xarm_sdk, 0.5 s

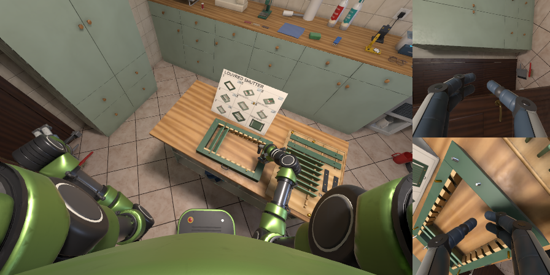R 467 -303 87, 29 13 -95, -88 -35 -32, 14, tips 0 -16 145, 12 14 146, -12 15 147. L 391 590 422, 64 72 -26, -20 -17 -96, 20, tips 0 19 146, 12 -18 147, -12 -18 147. Base. Camera 98 2 931, 49 1 -87, 2 -100 0
right.set_servo_cartesian([467.2, -303.5, 87.4, -161.4, 0.7, -67.8])
right.set_gripper_position(92)
right.move_thumb(0.0, -16.1, 145.5)
right.move_index(11.5, 14.4, 146.5)
right.move_middle(-11.5, 14.8, 146.6)
left.set_servo_cartesian([391.0, 589.6, 422.0, -105.1, 2.3, -42.4])
left.set_gripper_position(135)
left.move_thumb(0.0, 18.9, 145.6)
left.move_index(11.5, -18.3, 147.1)
left.move_middle(-11.5, -18.3, 147.1)
base.move(0.0, 0.0, 0.0)

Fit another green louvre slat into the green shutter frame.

right.set_servo_cartesian([365.1, -430.8, 86.6, -172.3, 0.3, -97.4])
right.move_thumb(0.0, -16.2, 145.4)
right.move_index(11.5, 14.3, 146.5)
right.move_middle(-11.5, 14.3, 146.5)
left.set_servo_cartesian([390.8, 589.6, 422.1, -105.1, 2.3, -42.3])
left.move_thumb(0.0, 18.8, 145.7)
left.move_index(11.5, -18.2, 147.1)
left.move_middle(-11.5, -18.2, 147.1)
